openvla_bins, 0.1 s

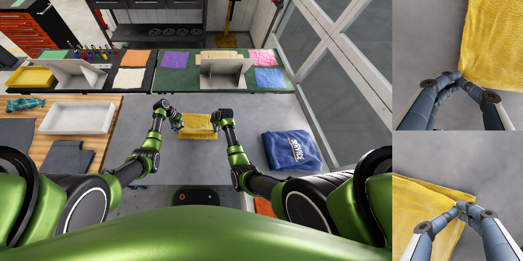R 136 -9 984, 0 59 81, 36 76 -55, 0, tips 0 -6 145, 12 6 147, -12 8 146. L -132 -10 985, 0 59 81, 100 -3 3, 0, tips 0 6 145, 12 -2 147, -12 0 146. Base. Head 0 62. Camera 1734, 0 -47 -88

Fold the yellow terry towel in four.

128 130 129 129 128 129 0 128 128 128 128 128 128 128 128 128 128 130 128 128 128 128 0 128 128 128 128 128 128 128 128 128 128 128 128 128 128
